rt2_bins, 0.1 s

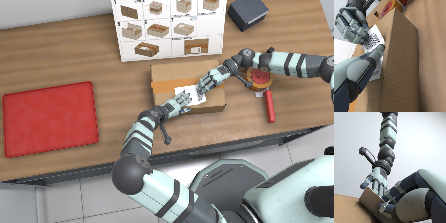R 491 5 132, -10 80 -59, 5 60 80, 0, tips 13 34 104, 16 45 105, 2 42 105, -10 39 101. L 479 139 89, 2 -3 -100, -27 96 -3, 27, tips 47 -87 62, 22 -122 80, 4 -131 83, -14 -123 81. Base. Camera 239 306 1222, 22 -13 -97, -49 -87 1

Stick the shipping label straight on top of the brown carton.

0 128 128 128 128 128 128 255 128 127 128 128 129 128 128 129 128 128 129 128 128 128 128 128 128 128 219 128 128 128 128 128 128 128 129 128 128 128 128 128 128 128
